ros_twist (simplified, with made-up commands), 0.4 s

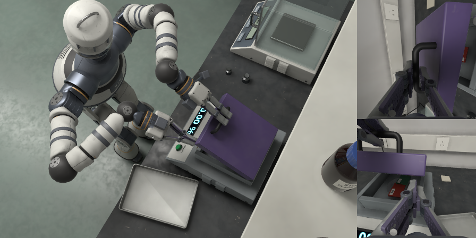R 524 -138 224, 93 13 -34, 14 -99 0, 0. L 592 -44 306, 82 -1 -57, -57 1 -82, 11. Camera 772 -473 1386, -26 30 -92, 87 49 -8

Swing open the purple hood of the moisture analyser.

right_twist: {linear: {x: 0.076, y: 0.038, z: 0.024}, angular: {x: 0.00, y: 0.00, z: 0.00}}
right_gripper: {position: 0.000}
left_twist: {linear: {x: 0.017, y: -0.001, z: 0.022}, angular: {x: -0.01, y: -0.09, z: 0.02}}
left_gripper: {position: 0.026}
